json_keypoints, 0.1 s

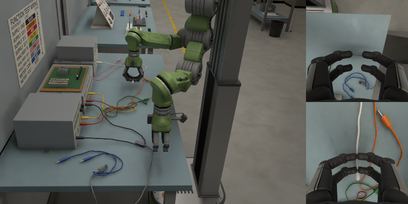R 345 -113 39, 0 0 -100, -99 11 0, 0, tips 18 -7 131, 18 7 131, -18 9 130, -18 -7 130. L 249 545 87, 0 0 -100, 0 100 0, 20, tips 18 18 131, 18 -18 131, -18 -18 131, -18 18 131. Base. Camera 354 1445 781, -7 -87 -49, -100 5 5
{"right": {"points": [344.7, -113.0, 158.9, 355.0, -114.5, 39.0, 335.2, -112.3, 38.9], "thumb": [18.0, -6.7, 130.9], "index": [18.4, 6.9, 131.3], "middle": [-18.4, 8.6, 129.8], "ring": [-18.4, -7.3, 130.0]}, "left": {"points": [248.5, 544.9, 207.0, 248.8, 564.5, 86.9, 248.9, 524.6, 87.1], "thumb": [18.5, 18.1, 130.5], "index": [18.4, -17.9, 130.8], "middle": [-18.4, -18.0, 130.9], "ring": [-18.4, 17.9, 130.9]}, "base": [0.0, 0.0, 0.000]}

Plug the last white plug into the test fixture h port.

{"right": {"points": [365.8, -115.2, 163.7, 375.0, -118.8, 43.7, 356.3, -110.7, 43.7], "thumb": [18.0, 3.2, 123.8], "index": [18.4, -10.2, 120.3], "middle": [-18.4, -5.7, 121.6], "ring": [-18.4, 6.9, 121.1]}, "left": {"points": [248.4, 544.9, 206.9, 248.6, 564.4, 86.9, 248.7, 524.7, 87.0], "thumb": [18.5, 18.0, 130.5], "index": [18.4, -18.0, 130.7], "middle": [-18.4, -18.4, 130.8], "ring": [-18.4, 18.0, 130.9]}}
